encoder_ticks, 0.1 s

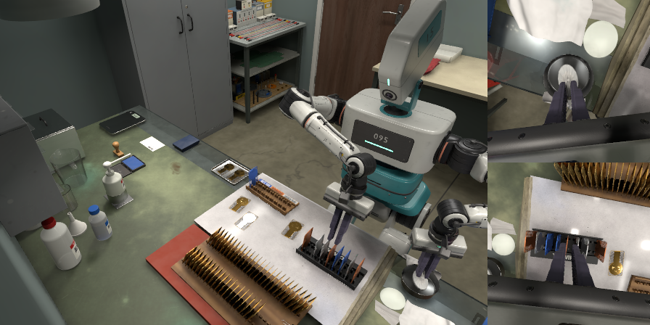R joints 117 1 -108 85 107 -77 79, 470 44 136, 21 -3 -98, 0 -100 3, 13. L joints 87 73 -89 132 88 -89 86, 329 283 36, 0 0 -100, 45 -89 0, 10. Torso joints 250. Base. Camera 1140 313 942, -57 -55 -60, -68 73 -3
3385,2064,824,3016,3266,1176,2944,13,3038,2878,1032,3554,3050,1036,3030,10,250,0,0,2048

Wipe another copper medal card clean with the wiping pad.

3382,2067,825,3019,3265,1181,2945,13,3015,2879,1021,3550,3022,1057,3026,0,250,0,0,2048
